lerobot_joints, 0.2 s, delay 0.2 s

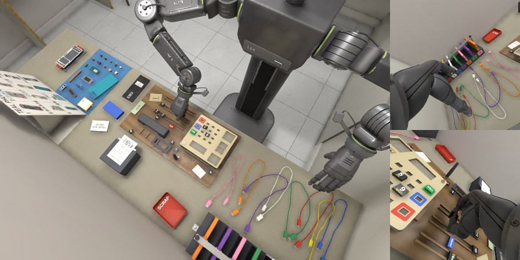R joints 75 60 -106 130 26 -67 87, 435 -186 890, 0 -1 -100, 100 3 0, 5, tips 15 26 91, 15 50 92, 6 38 55, -8 35 49, -18 34 45. L joints 134 89 -115 131 79 -77 43, 424 332 1130, 0 0 -100, -100 0 0, 81, tips 13 10 103, 18 -89 104, 3 -90 105, -11 -90 102, -24 -88 86. Torso joints 754. Base. Camera 711 111 1738, -28 -23 -93, -58 81 -3
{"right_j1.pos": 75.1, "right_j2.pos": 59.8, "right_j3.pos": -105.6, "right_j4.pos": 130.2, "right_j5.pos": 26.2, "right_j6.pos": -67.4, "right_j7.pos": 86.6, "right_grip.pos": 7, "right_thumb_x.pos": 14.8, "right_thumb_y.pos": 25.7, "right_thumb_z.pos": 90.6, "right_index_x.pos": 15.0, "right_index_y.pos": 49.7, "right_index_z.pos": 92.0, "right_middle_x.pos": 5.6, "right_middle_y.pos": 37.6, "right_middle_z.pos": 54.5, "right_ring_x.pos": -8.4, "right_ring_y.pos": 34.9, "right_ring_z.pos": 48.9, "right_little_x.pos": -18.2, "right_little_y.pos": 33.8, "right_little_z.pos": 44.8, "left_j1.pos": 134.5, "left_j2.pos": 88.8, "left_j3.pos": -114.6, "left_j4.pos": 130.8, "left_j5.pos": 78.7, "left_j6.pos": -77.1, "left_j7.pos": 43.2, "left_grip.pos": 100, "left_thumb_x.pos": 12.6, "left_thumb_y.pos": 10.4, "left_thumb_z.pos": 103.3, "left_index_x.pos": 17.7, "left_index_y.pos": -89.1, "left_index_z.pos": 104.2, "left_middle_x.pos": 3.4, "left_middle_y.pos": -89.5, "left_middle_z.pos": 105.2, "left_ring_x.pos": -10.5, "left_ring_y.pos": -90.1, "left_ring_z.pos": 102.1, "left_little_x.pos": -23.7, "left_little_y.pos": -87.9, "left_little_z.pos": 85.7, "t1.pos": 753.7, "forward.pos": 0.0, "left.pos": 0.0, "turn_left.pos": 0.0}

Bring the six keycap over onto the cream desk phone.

{"right_j1.pos": 77.4, "right_j2.pos": 38.3, "right_j3.pos": -107.0, "right_j4.pos": 125.0, "right_j5.pos": 29.2, "right_j6.pos": -79.2, "right_j7.pos": 98.3, "right_grip.pos": 0, "right_thumb_x.pos": 14.6, "right_thumb_y.pos": 30.6, "right_thumb_z.pos": 89.2, "right_index_x.pos": 15.6, "right_index_y.pos": 45.3, "right_index_z.pos": 89.7, "right_middle_x.pos": 5.6, "right_middle_y.pos": 37.3, "right_middle_z.pos": 54.8, "right_ring_x.pos": -8.3, "right_ring_y.pos": 34.6, "right_ring_z.pos": 49.2, "right_little_x.pos": -18.0, "right_little_y.pos": 33.9, "right_little_z.pos": 44.8, "left_j1.pos": 134.6, "left_j2.pos": 88.9, "left_j3.pos": -114.5, "left_j4.pos": 130.9, "left_j5.pos": 78.8, "left_j6.pos": -77.2, "left_j7.pos": 43.2, "left_grip.pos": 100, "left_thumb_x.pos": 12.6, "left_thumb_y.pos": 10.4, "left_thumb_z.pos": 103.3, "left_index_x.pos": 17.7, "left_index_y.pos": -89.1, "left_index_z.pos": 104.2, "left_middle_x.pos": 3.4, "left_middle_y.pos": -89.5, "left_middle_z.pos": 105.2, "left_ring_x.pos": -10.5, "left_ring_y.pos": -90.1, "left_ring_z.pos": 102.1, "left_little_x.pos": -23.7, "left_little_y.pos": -87.9, "left_little_z.pos": 85.7, "t1.pos": 753.4, "forward.pos": -0.1, "left.pos": -0.2, "turn_left.pos": 0.0}
